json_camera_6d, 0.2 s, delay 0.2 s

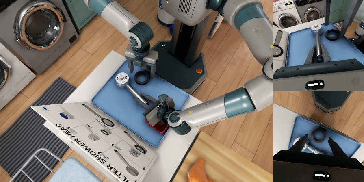R 26 -86 869, 4 43 90, 94 30 -19, 92. L 20 35 847, -51 -30 80, 75 -61 25, 26. Base. Camera 806, -4 -43 -90
{"right": {"position": [0.026, -0.086, 0.869], "rotation": [0.352, -0.853, 0.385, 0.935, 0.301, -0.186], "gripper": 0.092}, "left": {"position": [0.020, 0.035, 0.847], "rotation": [-0.417, -0.732, -0.538, 0.750, -0.612, 0.252], "gripper": 0.026}, "base": [0.000, 0.000, 0.000]}

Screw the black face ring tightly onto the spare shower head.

{"right": {"position": [0.027, -0.076, 0.889], "rotation": [0.354, -0.852, 0.386, 0.934, 0.303, -0.187], "gripper": 0.092}, "left": {"position": [0.020, 0.035, 0.847], "rotation": [-0.417, -0.732, -0.538, 0.749, -0.613, 0.252], "gripper": 0.000}, "base": [0.000, 0.000, 0.000]}
